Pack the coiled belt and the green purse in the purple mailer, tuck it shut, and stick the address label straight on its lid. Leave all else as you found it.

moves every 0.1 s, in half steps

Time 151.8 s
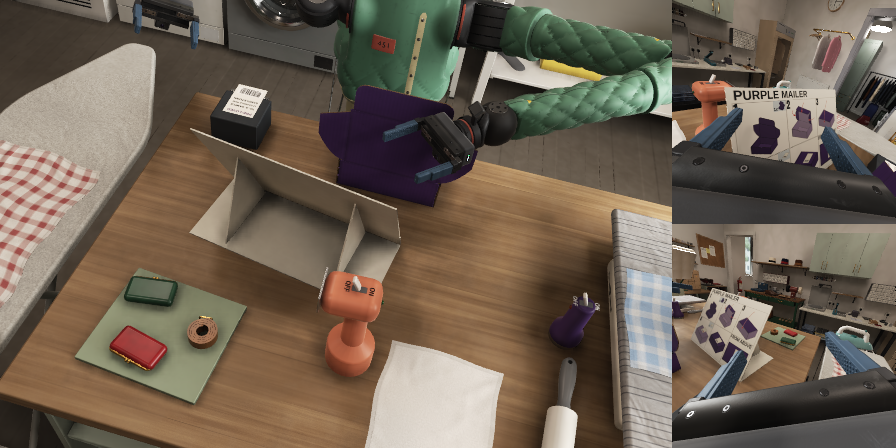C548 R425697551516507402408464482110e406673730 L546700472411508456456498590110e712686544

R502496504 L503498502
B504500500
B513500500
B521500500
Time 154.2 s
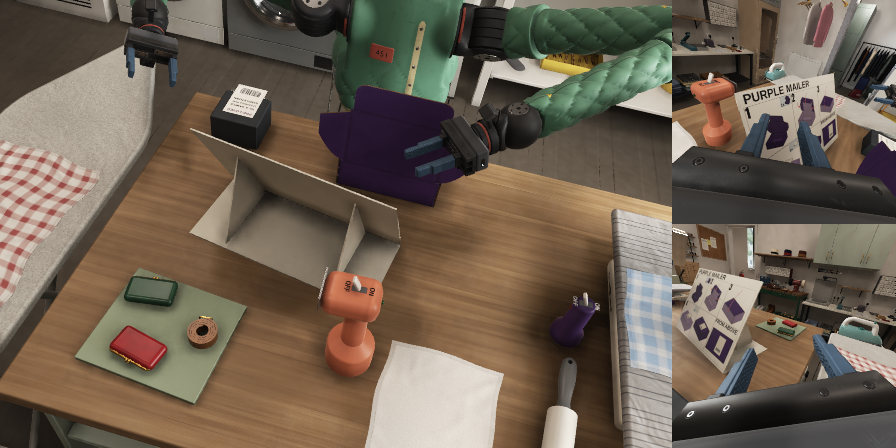C548 R418714537519510402409464479078e395690715 L551698466408523469469504595040e710662545

R493522489503498502500e468586484 L522494506501508491500e491468516
R494522490503498502500e472580481 L518490508501506491500e493474512
R493522489503498502500e477564480 L518492508502506492500e490474513
R492522490504498500500e482544480 L518490508500506493500e487472514
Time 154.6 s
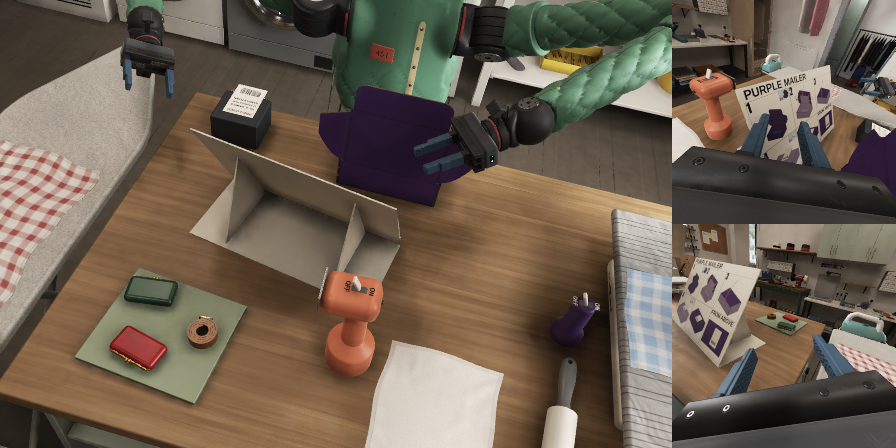C548 R416721534521513403410464476078e389707713 L555697467408530474474505597040e709655550

R491526483506496501500e480534467 L526488511501508491500
R489540456511490504500e465540438 L547478518501516482500e493456535
R485550431518486506500e453546405 L567474523502522476500e503460543
R487546411524484507500e449542382 L576472528503522471500e512474542
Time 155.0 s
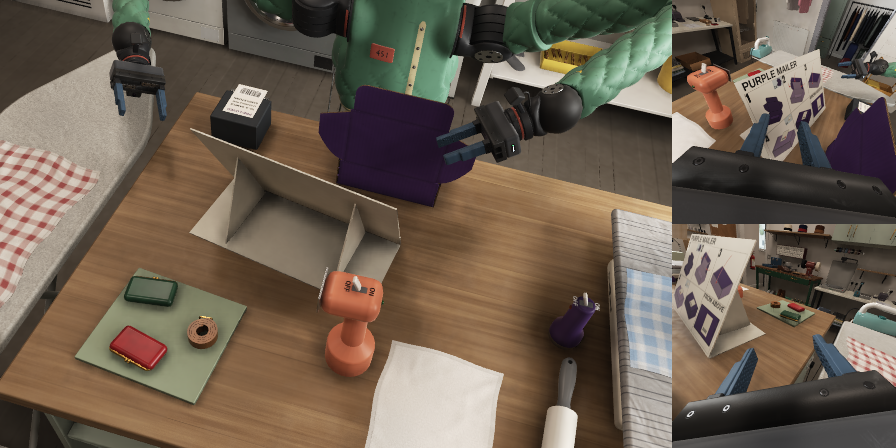C548 R413731522528524407413465465078e383716701 L566693471411543486487506599040e710648559

R490528406524484507500 L574476536503522471500e520494530
R498512401525484505500 L577476547503524471500e527508525
R501504403524484507500 L574480555503524471500e532520516
R505500404524484507500 L572482563503524471500e537536508
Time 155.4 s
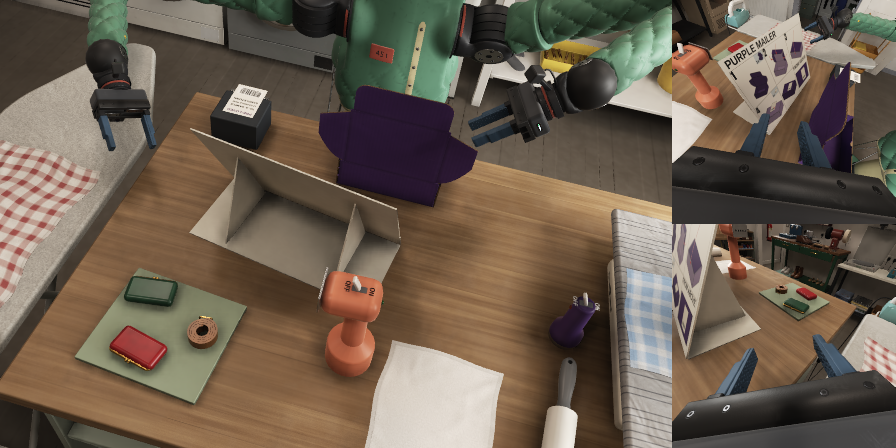C548 R412734500538542417421469448078e374723674 L582688481421561501506505600040e717649566

R509500401524484507500 L568484570503524471500e538546502
R514504404522484506500 L561490573503522474500e537554496
R523502402521486508500 L556490575502522476500e535556492
R529504403519488507500 L545494559501516482500e523546488
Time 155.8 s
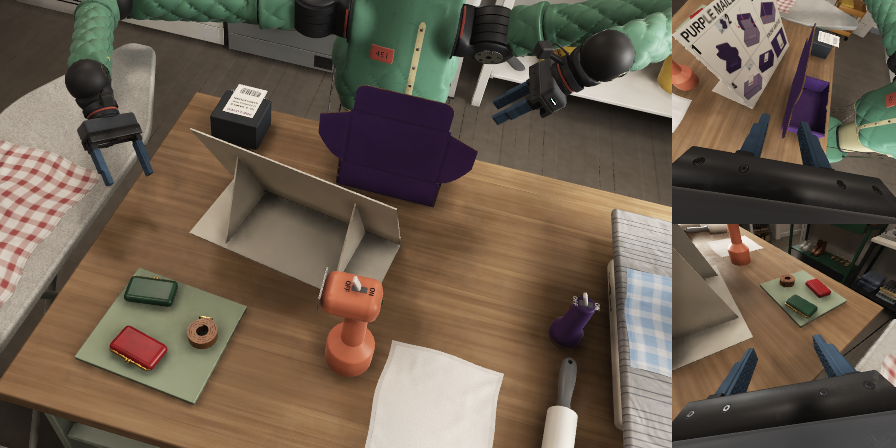C548 R416736478545556431429475434078e372728643 L594687496434574513521501598040e727660568

R534504406518488506500 L530494541502510489500e513532486
R539506409518488506500 L514496520501506494500e502516485
R545508411516488505500 Le494502487
R548510414514490504500
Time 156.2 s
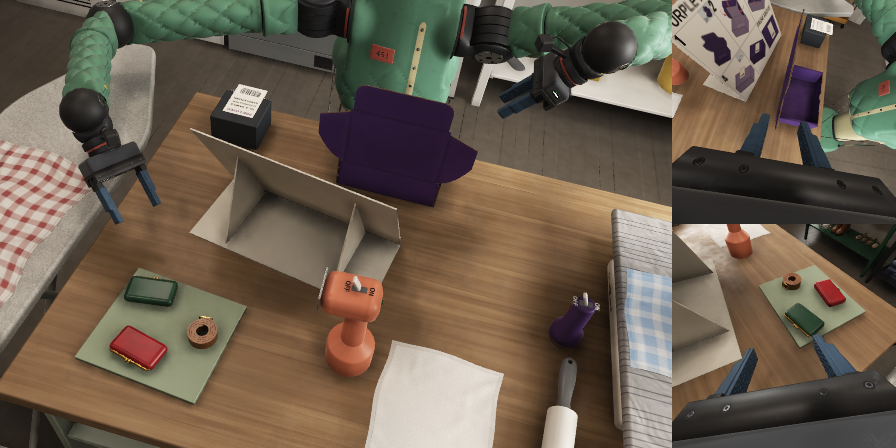C548 R424738458549566443437483425078e377730614 L597686499438577516525500597040e729664568

R552510415513492505500
R556508417513492505500
R556506419513492505500
R559508414513490505500
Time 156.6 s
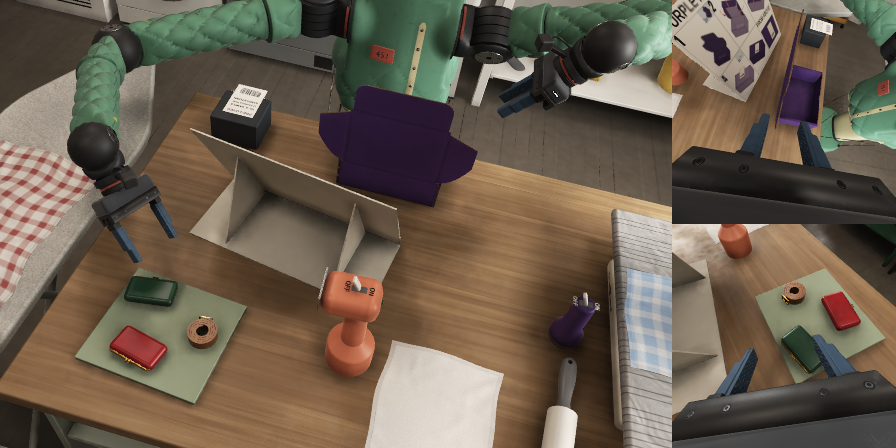C548 R436741439551573455443489419078e386730589 L597686499438577516525500597040e729664568

R556512417511490504500e570490381 L502498504e493500489
R555510418511492504500
R552508419511492504500
R552508424511492504500
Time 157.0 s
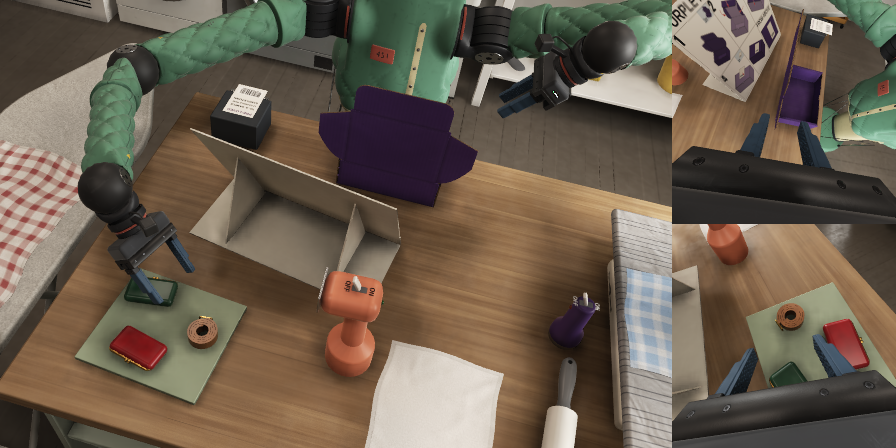C548 R447744420552578466449496414078e401727565 L597686499438577516525500597040e729664568

R548506431510494503500
R536504447508496502500
R521502468503496502500
R509498489502498501500
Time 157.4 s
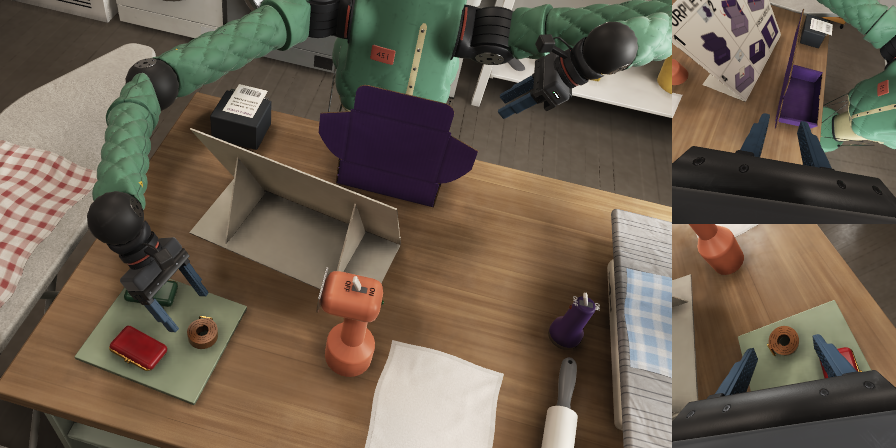C548 R454746410552581472453500412078e415725551 L597687499438577516525500597040e729664568

hold
hold
R499498502
hold
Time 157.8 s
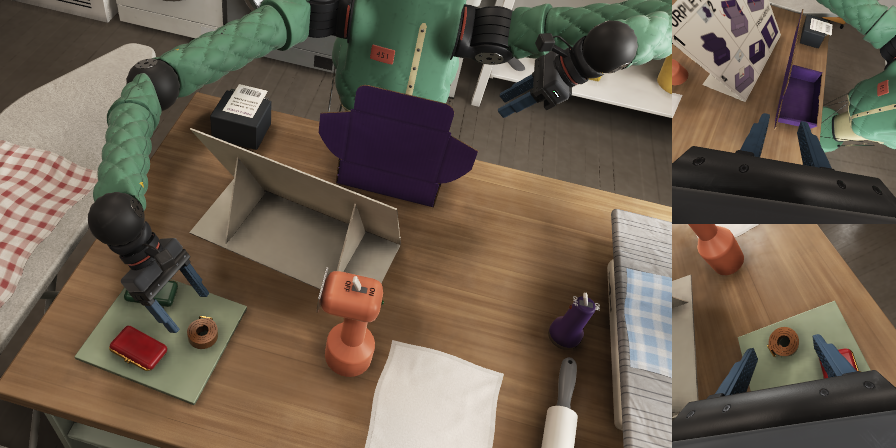C548 R454746410552581472453500412078e416725550 L597686499438577516525500597040e730664568

hold
hold
hold
R498494503 L500494504
R497494505 L499494506
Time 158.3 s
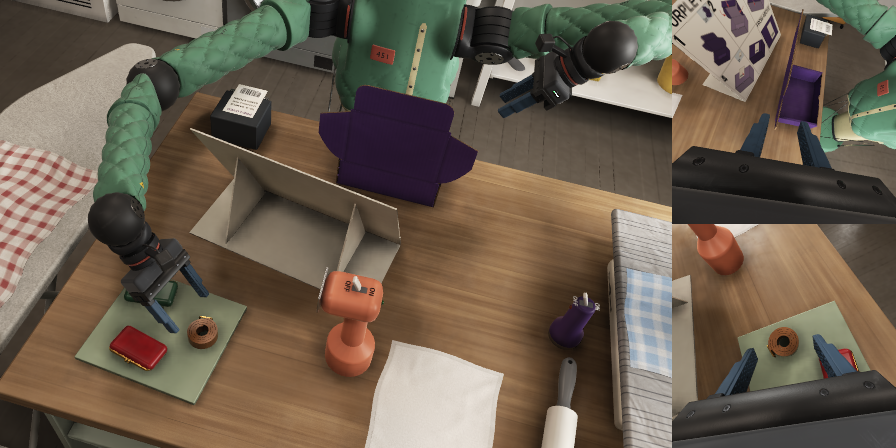C548 R454745410552581472453500412078e416725550 L597686499438577516525500597040e730664568

hold
hold
R501496503
hold
R503508502
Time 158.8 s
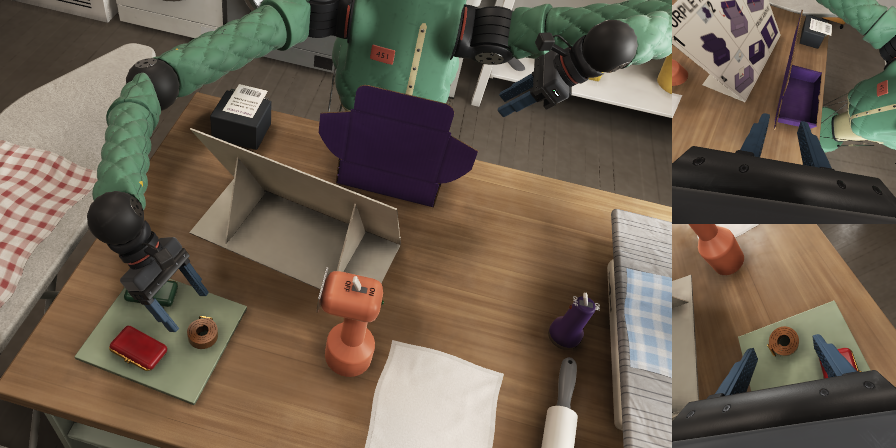C548 R454745410552581472453500412078e415725550 L597686500438577516525500597040e730664568

R509530501
R515548497
R518556497
R518552497
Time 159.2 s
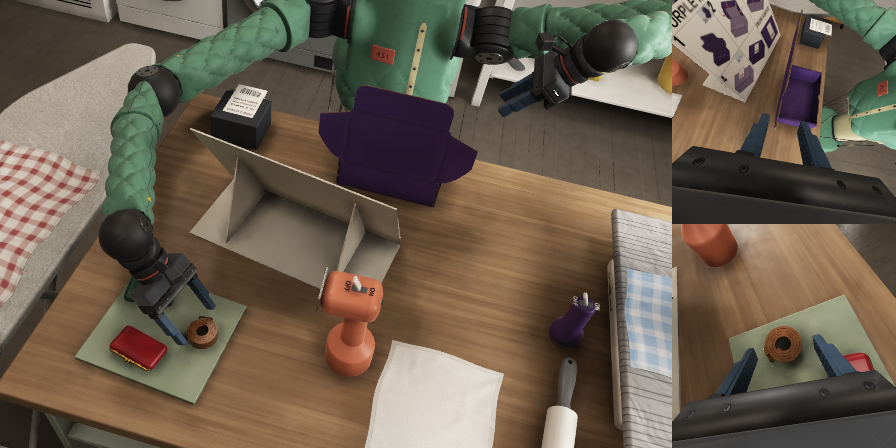C548 R457757409552581472453500412078e416729550 L597686500438577516525500597040e730664568

R516540496
R513524498
hold
hold
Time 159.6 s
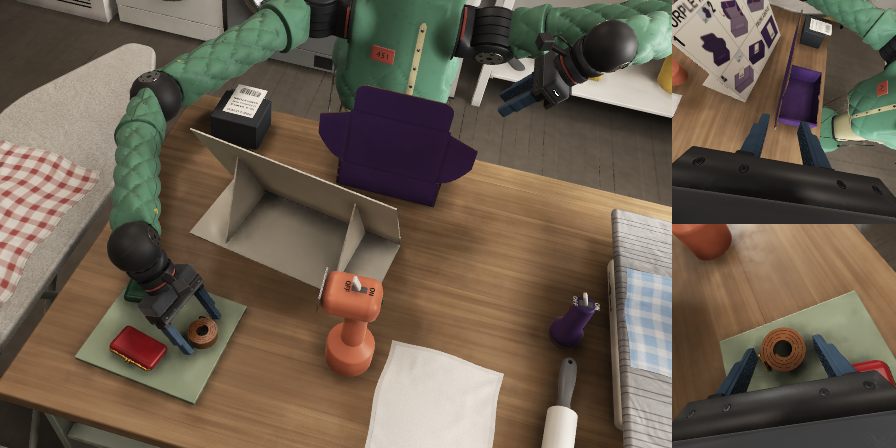C548 R459761408552581472453500412078e416733549 L597686500438577516525500597040e730664568

R499496502
hold
R501496503500500500460
R501496503500500500460
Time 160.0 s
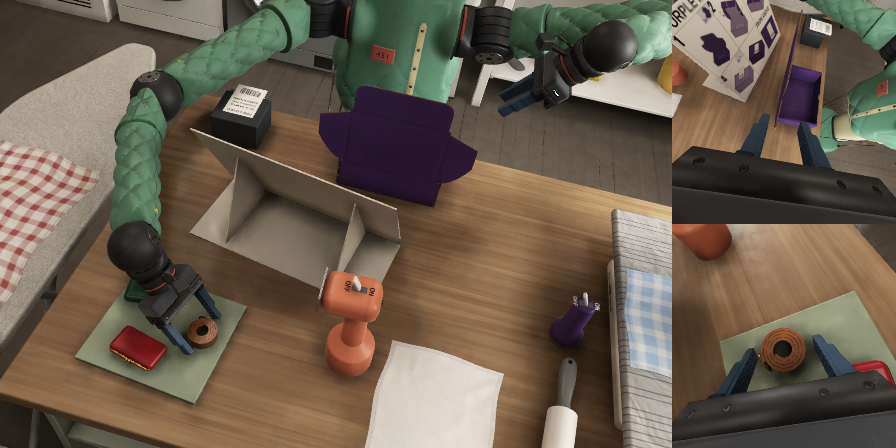C548 R459761408552581472453500412078e417733549 L597686500438577516525500597040e730664568

R499496502500500500460
R499498502500500500460
R501496503500500500490
R501496503500500500490
R499496502500500500490
hold
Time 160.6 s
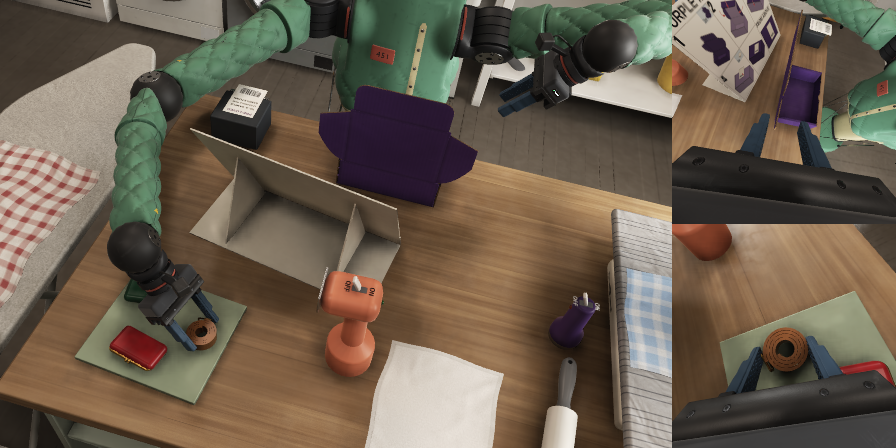C548 R459761408552581473453501412060e417732549 L597686500438577516525500597040e730664568

hold
hold
R500484504
R500462504
R500434512
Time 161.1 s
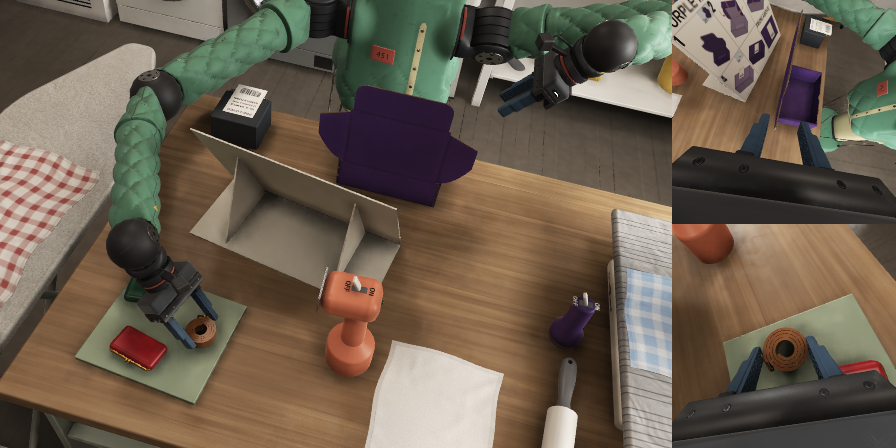C548 R459759408552581473453501412060e417731549 L597686499438577516525500597040e730664568

R503414523
R507402539e491462511
R511406553e483464518
R513408561500498500500e480470523
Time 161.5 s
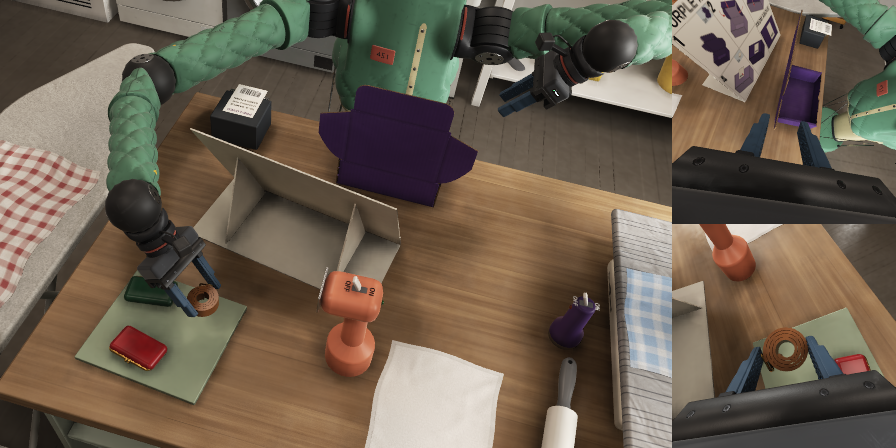C548 R461742414551581472452500412060e412723553 L597686500438577516525500597040e730664568

R516410563e481472524
R516410563
R515408562
R516412563
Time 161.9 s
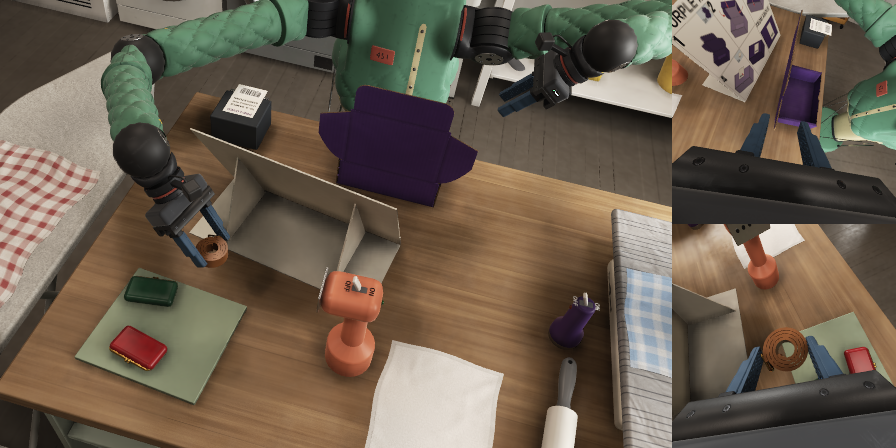C548 R465720429552581473453500412060e406715560 L597686500438577516525500597040e729664568

R518412568500498500500
R521420570
R524420577
R529432582501498498500
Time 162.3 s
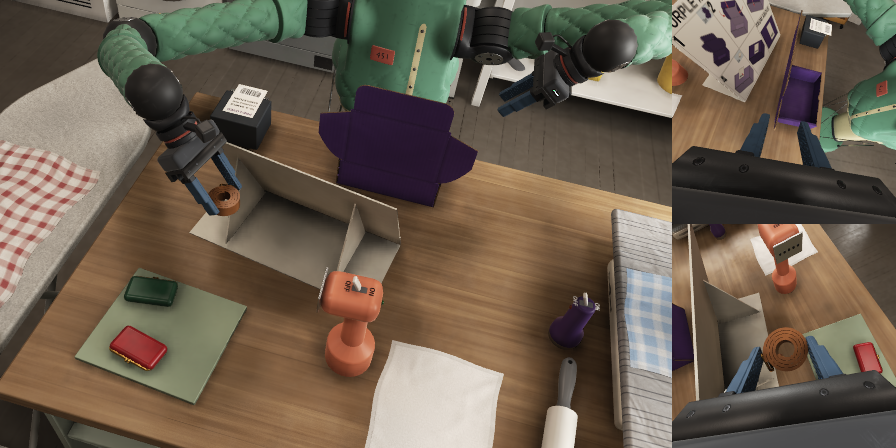C548 R468705442552581473454500411060e401709568 L597686500438577516525500597040e729664568

R534440585e482484527
R536452588e481486528
R539460595500498500500e479490532
R541472596e481494533
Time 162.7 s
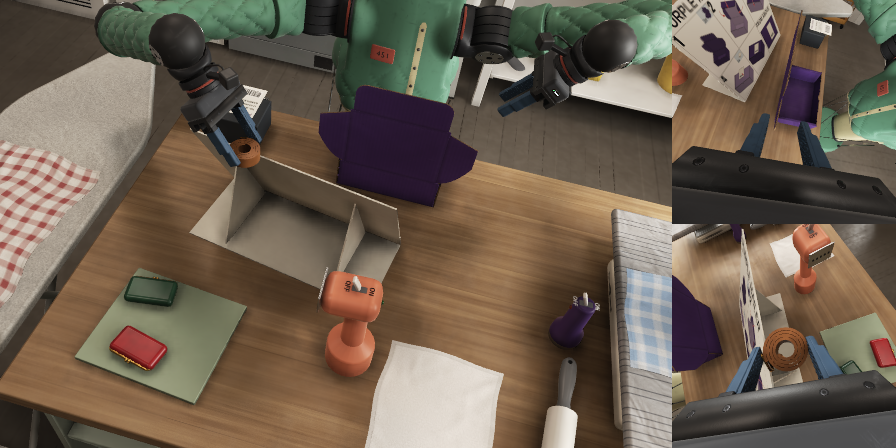C548 R476693460552581473454500411060e395706577 L597686500438577516525500597040e730664568

R544482595
R547492597501498498500
R551500599
R548510596
